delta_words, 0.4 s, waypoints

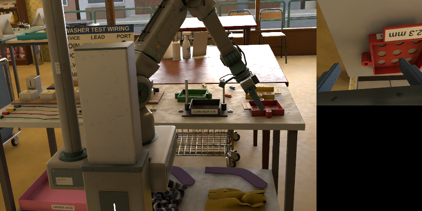R 377 498 1480, 50 87 -5, 10 1 100, 110. Camera 560, -2 31 95, 100 6 0

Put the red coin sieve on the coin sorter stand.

R left 2 away 5 ccw 1
